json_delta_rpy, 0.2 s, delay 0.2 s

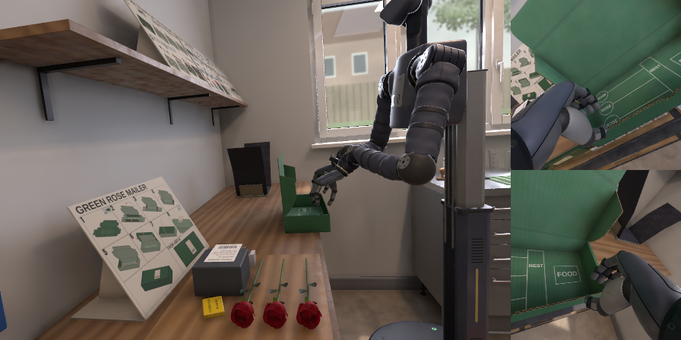R 409 -211 98, 20 -1 -98, 79 -59 17, 30, tips 15 24 124, 21 69 125, 4 70 125, -12 70 122, -28 71 109. L 416 39 99, 13 -2 -99, -99 0 -13, 31, tips 15 -24 124, 21 -70 125, 4 -70 125, -13 -70 122, -27 -72 109. Base. Camera 498 1214 393, 15 -98 -13, -99 -14 -8

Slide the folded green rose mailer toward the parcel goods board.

{"right": {"position": {"x": -12.1, "y": 2.9, "z": 0.8}, "rotation": {"roll": -1.6, "pitch": -0.6, "yaw": 7.9}}, "left": {"position": {"x": -13.6, "y": 0.8, "z": 0.5}, "rotation": {"roll": 0.4, "pitch": -1.6, "yaw": 0.0}}}
